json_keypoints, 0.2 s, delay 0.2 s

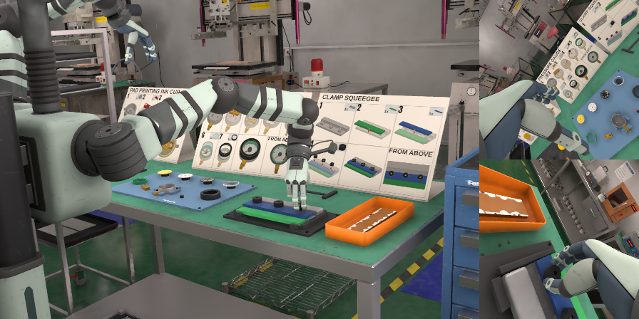R 484 -384 851, 0 0 -100, -91 -41 0, 19, tips 12 23 104, 20 53 104, 5 55 105, -9 36 47. L 442 123 1218, 0 0 -100, -100 0 0, 81, tips 13 10 103, 18 -89 104, 3 -89 105, -11 -90 102. Base. Camera -610 -1126 1298, 74 63 -24, 64 -77 -6
{"right": {"points": [484.3, -383.7, 971.1, 502.2, -376.0, 851.1, 466.7, -392.0, 851.1], "thumb": [12.4, 22.6, 104.3], "index": [20.3, 53.3, 104.4], "middle": [4.6, 54.8, 105.1], "ring": [-8.8, 35.9, 47.3]}, "left": {"points": [442.4, 122.9, 1338.1, 391.9, 123.1, 1218.2, 492.5, 123.0, 1218.1], "thumb": [12.6, 10.3, 103.3], "index": [17.7, -89.0, 104.3], "middle": [3.4, -89.5, 105.3], "ring": [-10.6, -90.1, 102.1]}, "base": [0.0, 0.0, 0.000]}

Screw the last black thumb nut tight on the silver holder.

{"right": {"points": [485.1, -384.4, 968.3, 496.3, -380.3, 848.3, 474.0, -389.1, 848.3], "thumb": [14.1, 33.5, 101.4], "index": [19.4, 48.1, 102.8], "middle": [4.6, 50.2, 103.5], "ring": [-8.8, 36.0, 47.3]}, "left": {"points": [442.1, 123.5, 1338.2, 391.8, 123.6, 1218.2, 492.4, 123.5, 1218.2]}, "base": [-0.1, 0.0, 0.000]}
